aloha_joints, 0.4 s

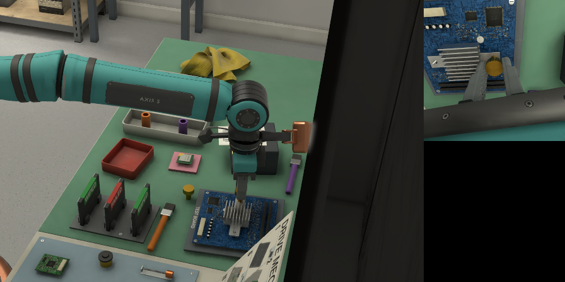R joints -16 21 77 0 82 -2, 840 222 63, 0 0 -100, -31 95 0, 24. Camera 1078 -896 1056, -21 77 -60, 96 29 3
[-0.278, 0.369, 1.343, 0.001, 1.423, -0.033, 0.22]

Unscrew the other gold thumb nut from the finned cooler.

[-0.278, 0.370, 1.341, 0.000, 1.427, -1.128, 0.00]
